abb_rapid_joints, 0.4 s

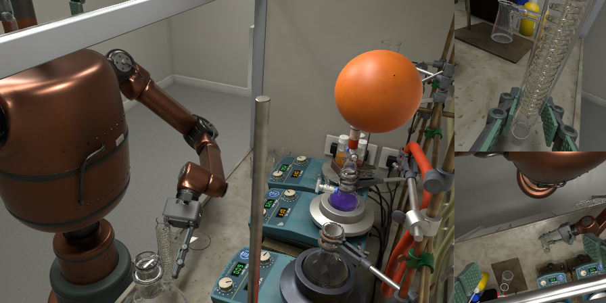R joints 166 70 -100 95 157 -115 67, 300 -186 1570, 0 0 -100, 0 100 0, 138. L joints 37 30 -49 99 -105 36 -32, 486 -152 991, 22 -88 -42, -97 -25 0, 33. Torso joints 485. Camera 926 -699 1755, -38 76 -52, 89 45 0
T_ROB_R: MoveAbsJ [165.8,70.0,-100.0,95.2,157.2,-115.2,66.8], vmax, fine, tool0;
T_ROB_R: g_MoveTo 138.0;
T_ROB_L: MoveAbsJ [36.7,30.0,-49.3,98.8,-105.0,36.0,-31.6], vmax, fine, tool0;
T_ROB_L: g_MoveTo 32.7;
Set_torso [484.6];

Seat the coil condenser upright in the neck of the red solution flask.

T_ROB_L: MoveAbsJ [40.2,30.8,-47.1,102.1,-107.5,39.7,-24.0], vmax, fine, tool0;
T_ROB_L: g_MoveTo 0.2;
